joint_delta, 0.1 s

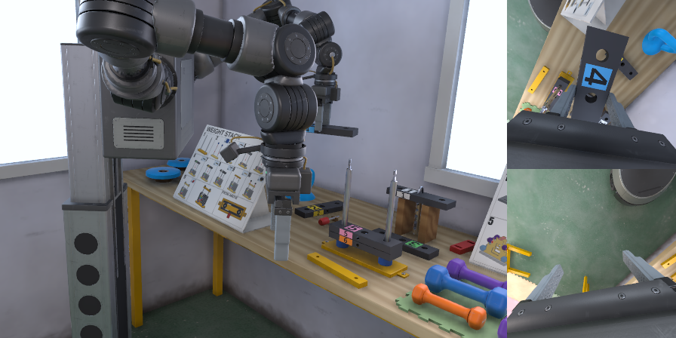R joints -13 109 8 117 -76 14 122, 353 -548 1017, 0 0 -100, 0 100 0, 110. L joints 123 17 -114 100 -73 28 142, 522 151 1092, 1 2 -100, 47 88 2, 56. Torso joints 743. Base. Camera 297 -1248 1308, 2 97 -25, 100 -1 3

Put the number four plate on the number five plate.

R515492491502492497496500 L505497504500497504503491 B519499448
